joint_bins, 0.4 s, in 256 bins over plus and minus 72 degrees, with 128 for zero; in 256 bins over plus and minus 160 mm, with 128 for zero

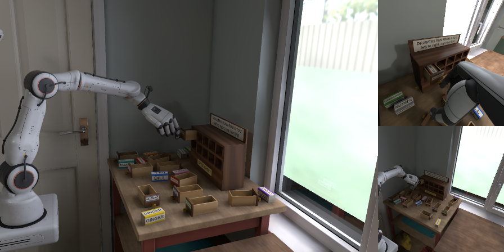R joints -22 12 91 -57 59 91, 729 166 171, 38 26 -89, 56 -83 -1, 42, tips 21 22 176, 21 109 178, 9 62 105, -14 57 94, -30 55 84. Torso joints 373. Base. Camera 217 -1252 600, 39 89 -25, 92 -39 3

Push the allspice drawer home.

131 138 114 131 129 122 81 128 128 128 128 128 128 128 128 128 128 128 128 128 128 128 128 128 128 128
